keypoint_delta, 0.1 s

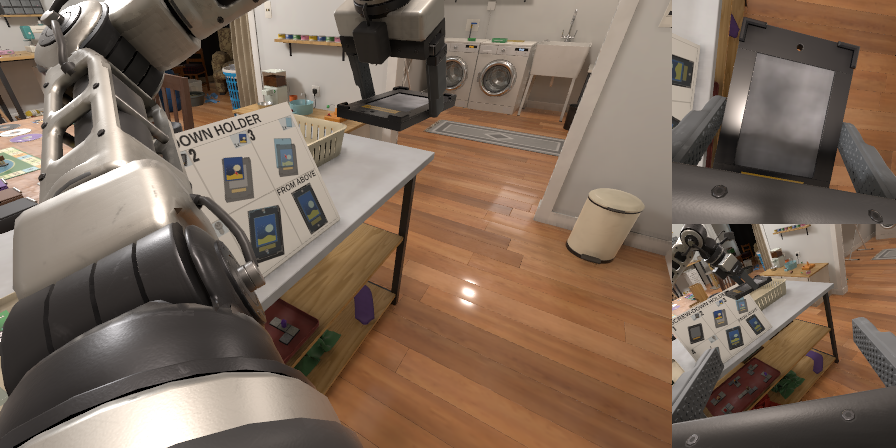R 346 6 -32, -23 15 96, 97 5 22, 110. L 85 103 462, 28 90 34, 77 0 -64, 94. Base. Head 63 33. Camera 446, 0 55 84, 100 0 0

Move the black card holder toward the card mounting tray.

R500500500 L499499500492500507508500494 B480500488
